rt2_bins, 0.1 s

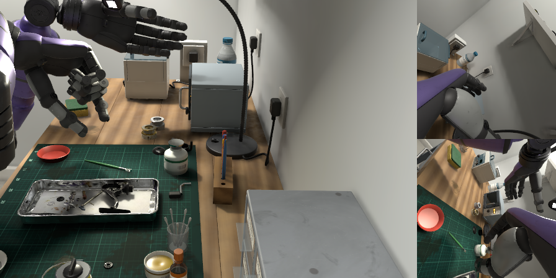R 575 249 147, 55 -23 -80, 48 87 8, 30, tips 26 43 218, 26 122 219, 11 76 130, -17 71 115, -37 68 104. L 739 524 332, 91 -41 -1, -38 -85 37, 168, tips 26 18 216, 37 -182 218, 7 -183 219, -22 -184 213, -49 -181 180. Camera 817 -739 563, 4 91 -42, 100 -3 3

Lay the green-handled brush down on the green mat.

0 128 124 136 131 130 125 210 128 128 128 128 128 128 128 128 128 128 128 128 128 128 128 128 128 128 128 128 128 0 128 128 128 128 128 128 128 128 128 128 128 128 128 128 128
